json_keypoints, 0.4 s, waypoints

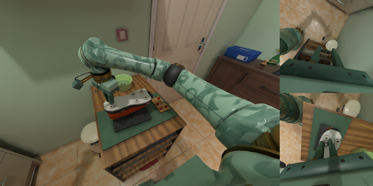R 476 -43 237, 0 0 -100, 89 46 0, 16. L 475 413 262, 13 5 -99, 97 18 14, 34. Base. Head -26 43. Camera 151 -37 553, 66 -33 -68, -44 -90 0
{"right": {"points": [476.5, -43.1, 357.1, 460.3, -51.1, 237.2, 492.1, -34.5, 237.1]}, "left": {"points": [459.8, 407.0, 380.7, 501.5, 418.3, 265.6, 449.2, 408.6, 258.2]}, "base": [0.0, 0.0, 0.000], "head": [-0.458, 0.744]}

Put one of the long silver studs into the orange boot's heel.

{"right": {"points": [475.6, -41.2, 336.6, 466.3, -45.5, 216.6, 484.2, -36.2, 216.5]}, "left": {"points": [459.8, 407.0, 380.7, 501.5, 418.4, 265.6, 449.2, 408.7, 258.2]}, "base": [0.1, 0.0, 0.000]}
